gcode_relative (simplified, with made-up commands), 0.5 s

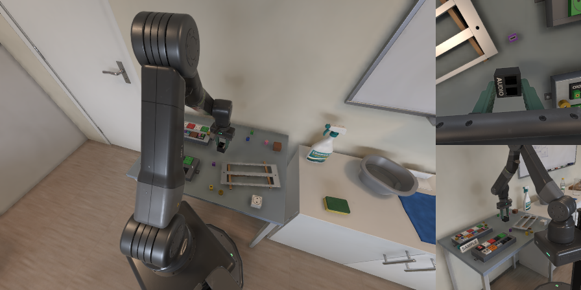R 260 -438 106, 0 0 -100, 93 37 0, 41. Base. Head -43 50. Camera -113 -55 737, 47 -44 -76, -69 -73 0

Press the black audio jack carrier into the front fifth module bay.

G91 G1 X13.5 Y57.0 Z0.2 A0.0 B-0.1 C-20.6 S29.8
